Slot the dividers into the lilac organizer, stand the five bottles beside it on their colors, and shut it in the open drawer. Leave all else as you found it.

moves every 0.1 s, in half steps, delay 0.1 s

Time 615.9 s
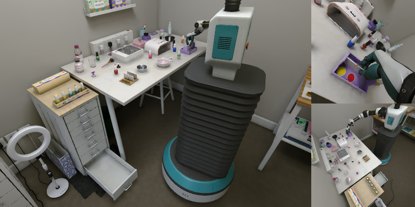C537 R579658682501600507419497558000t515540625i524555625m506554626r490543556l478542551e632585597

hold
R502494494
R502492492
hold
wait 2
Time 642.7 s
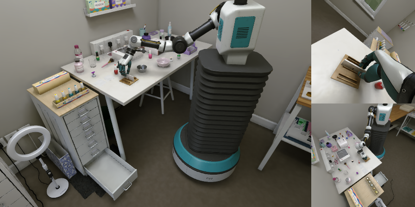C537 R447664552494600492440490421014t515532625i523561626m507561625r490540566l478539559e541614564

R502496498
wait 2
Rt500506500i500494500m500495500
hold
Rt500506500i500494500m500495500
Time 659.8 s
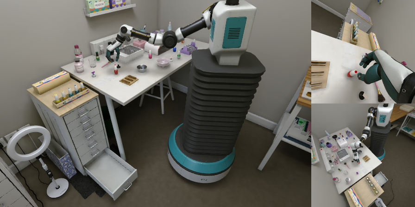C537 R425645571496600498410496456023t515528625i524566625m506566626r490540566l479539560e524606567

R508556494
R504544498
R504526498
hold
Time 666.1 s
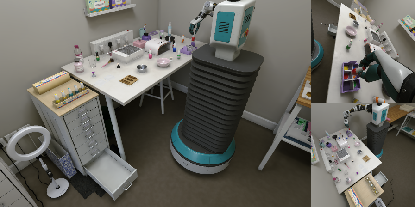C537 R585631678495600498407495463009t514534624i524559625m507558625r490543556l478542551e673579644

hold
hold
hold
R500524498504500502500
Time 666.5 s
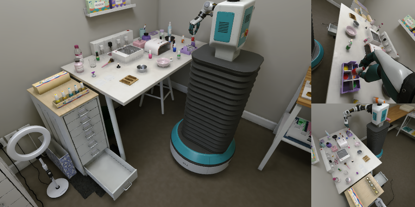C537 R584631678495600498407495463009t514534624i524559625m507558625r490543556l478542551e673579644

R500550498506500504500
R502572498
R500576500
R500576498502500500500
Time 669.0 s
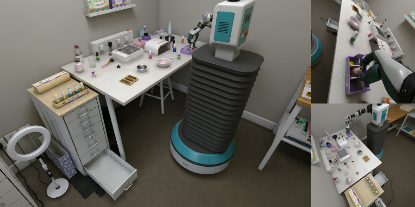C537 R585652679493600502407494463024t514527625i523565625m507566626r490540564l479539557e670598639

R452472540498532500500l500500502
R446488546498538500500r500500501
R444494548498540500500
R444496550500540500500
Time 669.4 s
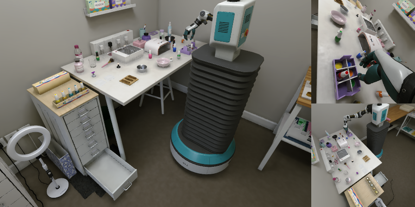C537 R575646687494600502401494486024t514527625i523565625m507566626r490540566l478539559e662605639

R444496550500538500500
R444496548500540500500
R446496548500540500500
R446496550502540500500
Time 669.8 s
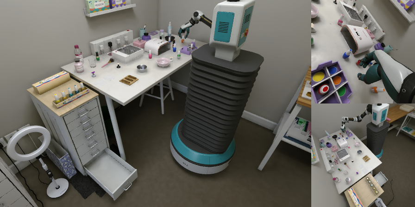C537 R564645698494600502401494513024t514527625i523565625m507566626r490540566l478539560e644617637

R446496550502540500500
R446496548500540498500
R446496548500540498500
R446494548502538500500
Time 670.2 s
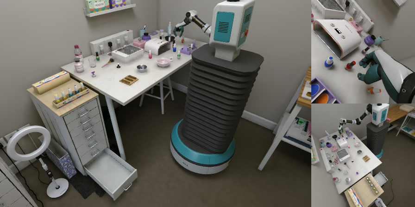C537 R553645708495600502409495540024t514527625i523565625m507566626r490540566l478539560e624620636

R446496550502540500500
R446500550500540500500
R448506548500538500500
R452514544502536498500
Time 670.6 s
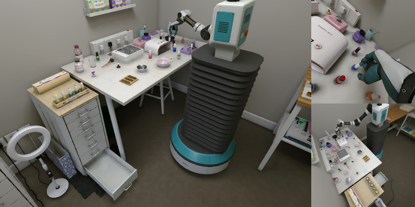C537 R541646719496600502423495564024t514527625i523565625m507566626r490540566l478539560e605615636

R464514532502528498500
R482506514
hold
R504498498
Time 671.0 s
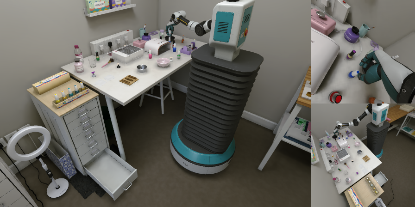C537 R535648724497600503434496575024t514527625i523565625m507566626r490540566l478539560e593608636

hold
hold
R500512494
R502530492
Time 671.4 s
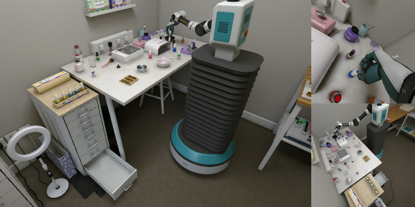C537 R536648724497600504434495575024t514527625i523565625m507566626r490540566l478539560e593608636

R504540492
R502534494
R500520496
hold
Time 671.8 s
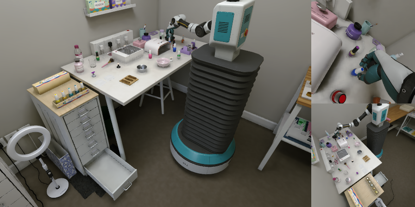C537 R536656724497600503433495575024t514527625i523565625m507566626r490540566l478539560e593610635

hold
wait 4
R502494496
hold
hold
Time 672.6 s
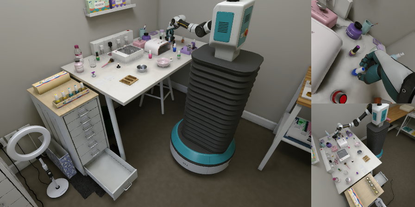C537 R536657724497600503434495575024t514527625i523565625m507566626r490540566l478539560e593610635

hold
Rt501506500i500495500m500494500
hold
Ri500495500m500494500
Rt500505500i500495500m500494500
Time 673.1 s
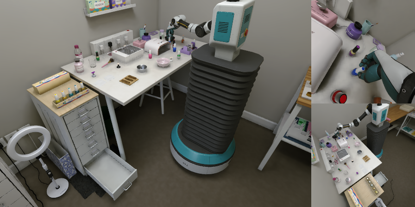C537 R536657724497600503434495575015t515532625i523561625m507561626r490540566l478539560e594610635

Rt500500499i500495500m500494500
Ri500500499m500496500
Rt501509498i500497499m499497498
Rt501517495i499495498m499496497r500500497l501500497
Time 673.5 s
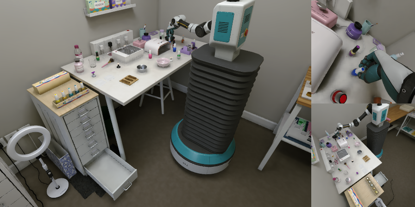C537 R536657724497600503434495575013t515530624i524559625m507557626r490540566l478539560e593610635

Rt501516496
Rt501513496i498493497m500495497r500500497
R502476496i498492497r500500497l501501497
R502440496r500500497
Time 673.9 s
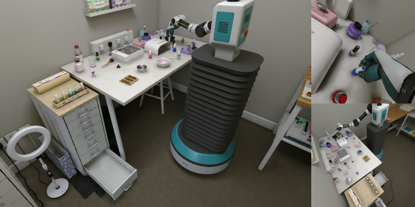C537 R536656724497600503434495575009t515534624i524559625m506558625r490540563l479539557e594610635

R502402498
R502382496t501514496m500494498r500500497l500500498
R512392480t501515495i499491497m500493497l500500498
R528420452t502517495i498490497m499492497r500501497l500500498
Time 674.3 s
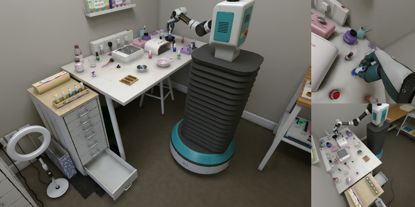C537 R536638723497600504434495575009t515534624i524559625m506558625r490540559l479540554e594608636

R546454428500500500500t502517494l500501498
R558478412
R566494400r499501499
R568500396
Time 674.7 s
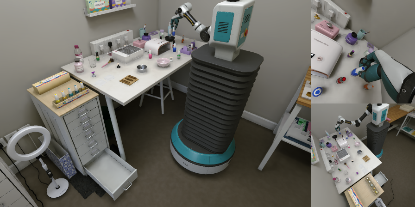C537 R546630709496600505434494575009t515535624i523559626m505557626r491541557l479541551e604618634

R568502396
R566502396i499489496r500501499l500501499
R564502400
R558502410
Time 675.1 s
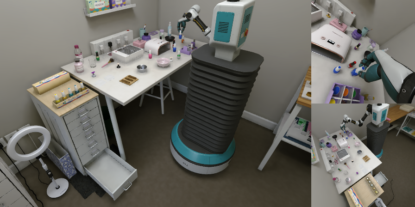C537 R559630688496600505434494575008t515535624i524559626m505557625r490542556l478541551e625628627

R544502430
R524500460
hold
hold
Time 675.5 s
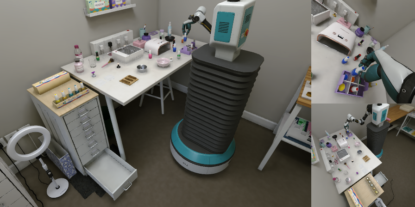C537 R567631677496600504434494575008t515535624i525559626m505556625r490542556l478542550e642630623

hold
hold
hold
R504522496504500502500
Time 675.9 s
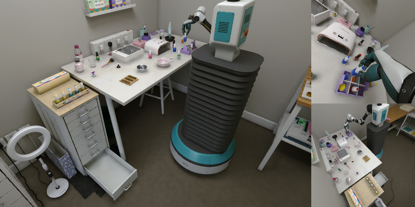C537 R567631677497600504434495575008t515535624i525559626m505556625r490542556l478542550e642629624

R508550494506500506500t502516495i497488496m501494497r500501500
R506574494
R502578496
R498574496
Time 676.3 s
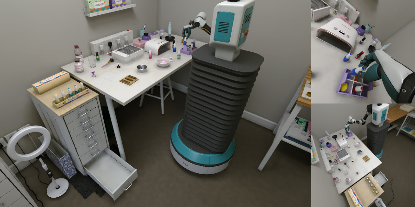C537 R568642677494600506434491574008t515534624i524559626m507556625r490543556l478542550e647632618

R500564496
R500546498
R500530498
R498514498502500502500
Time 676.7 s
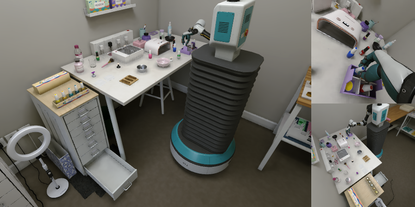C537 R568654677494600506434491574008t515534624i524559626m507557625r490543556l478542550e647636611

hold
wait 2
Rt502513496i498491497m500496498
Rt500504499i499497499m500499499
Rt500499500i500501500m500501500
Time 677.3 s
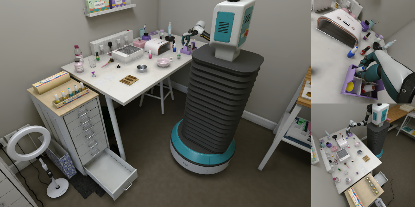C537 R568656676493600507434490574009t515534624i525559626m507557625r490543556l478542550e648637609

Rt500497500i500503500m500503500
Rt500495500i500505500m500505500
Rt500493500i500507500m500510500r500498503l500498503
Rt500495500i499505500m500507500r500497504l500499503
Rt500498500i499502500r500499505l501498506
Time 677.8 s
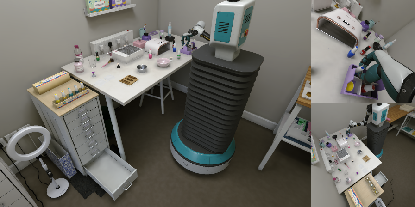C537 R568656677493600507434490574019t515529625i525564626m507562625r490543557l478541551e648637609

Rt500501500r500499503l501499503
Rm500499500l500500502
R500490498r500500502l500500502
R500468498r500500502
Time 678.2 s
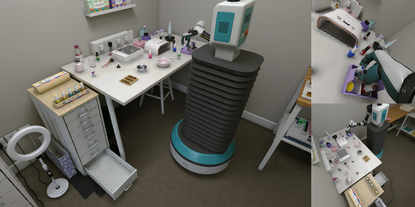C537 R568656677493600507434490574024t515527625i524566626m507566625r490540561l479540556e648637609

R500444506500502500500
R502444536500506498500r500500502l500500502
R502460570498512498500r500500502
R504480598498516498500r500500502
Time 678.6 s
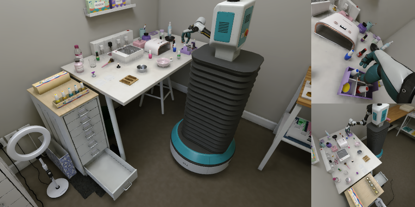C537 R568648679494600507435491575023t515528625i524566626m507565625r490540564l478539558e648634615

R504490608498518500500
R506494612500518500500r500500501
R506492610500518498500
R506494610500518498500
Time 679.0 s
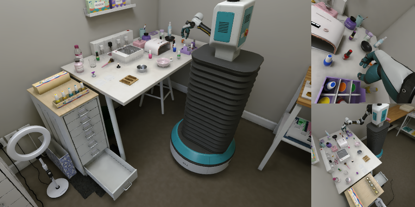C537 R569646701495600506444493583023t515528625i524566626m507565625r490540566l478540559e640628627

R504494610500518498500
R506498608500518498500
R504500604500518498500
R504508588502516500500
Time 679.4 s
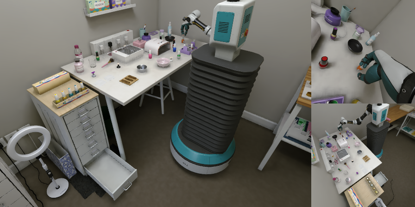C537 R571645724497600504455495589023t515528625i524566626m507565625r490540566l478540559e626621636

R504514570502512500500
R502512538
R500502512502502498500
hold
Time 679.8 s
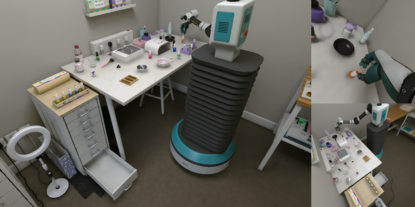C537 R571648739498600504463496593023t515528625i524566626m507565625r490540566l478540559e615612642

hold
hold
hold
R500514490
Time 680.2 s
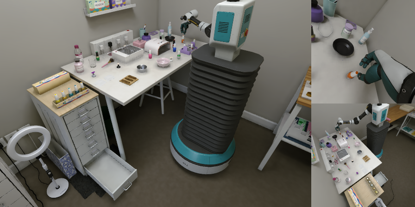C537 R571648739498600505463495593023t515528625i524566626m507565625r490540566l478540559e614612641

R502530482
R502540484
R502534492
R500522496
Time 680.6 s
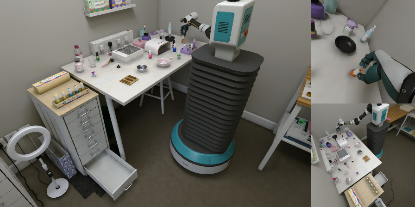C537 R572653737498600505463495593023t515528625i524566626m507565625r490540566l478540559e615615640

hold
hold
hold
Rt500506500i500493500m500495500
hold
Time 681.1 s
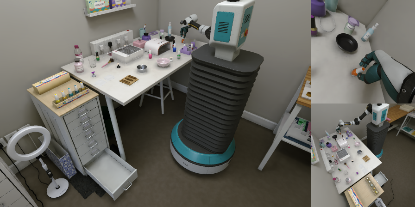C537 R571657737498600505463495593023t515528625i524566626m507565625r490540566l478540559e615615639

Rt500506500i500493500m500495500
Ri500493499m500495500
Rt500500499i500498499m500495500
Rt500500499m500497500
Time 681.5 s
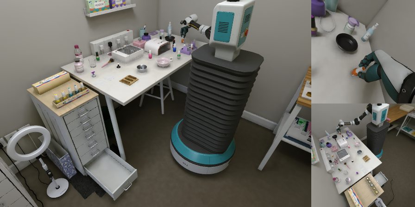C537 R572657737498600505463495593013t515532625i524560626m507560626r490540566l478540559e615615639

Rt501510497i499496498m499498498r500500499
Rt502517495i498493498m499496497r500500497l501500498
hold
Rt501514496i498492498r500500497l501501497
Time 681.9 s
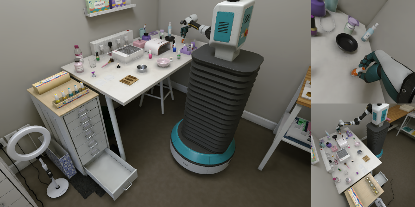C537 R572657737498600505463495593010t515533624i524559625m506558625r490540565l478540559e615615639

R500476496m500495498r500500497
R500442496i499491497l500500498
R500408498r500500497l500500498
R500390496l500500498
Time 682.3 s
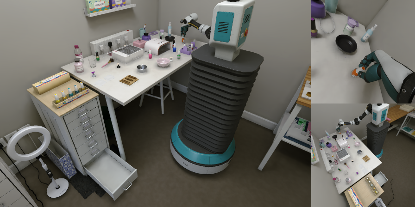C537 R571653737498600505463495593010t515534624i524559626m506558625r490540561l479540556e616615640

R502394480t502516495i498491497m500494497r500500497l500501498
R504412450t502517495i497490497m500493497l500501498
R506446418t502518494r500501498l500501498
R508474396i498489496l500501498
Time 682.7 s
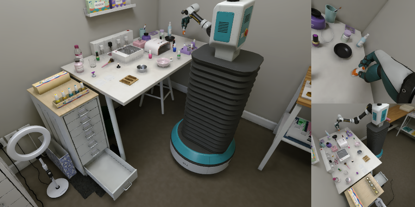C537 R572633733498600505463495593009t514534624i524558626m506559625r490540558l479541553e619613642

R508494384t502517494i498489496m499492496r499501499
R506500382
R506500382r499501499
R506502382
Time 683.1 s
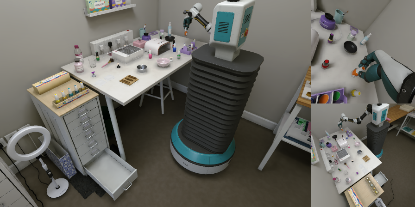C537 R573630711498600506463494593009t514534624i524558626m506558625r490541557l478542551e632621635

R506502392
R504502406
R504500432
R502500466
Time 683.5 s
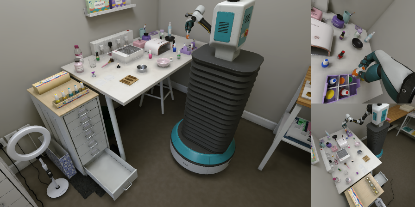C537 R575631690498600506463494593009t514534624i524558626m506558625r490542556l478542551e640628626

R500498490
hold
hold
hold
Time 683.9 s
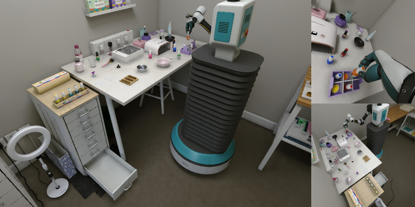C537 R575631686498600505463495593009t514534624i524558626m506558625r490542556l478542551e640629624

hold
R498496496
R496496496
hold
hold
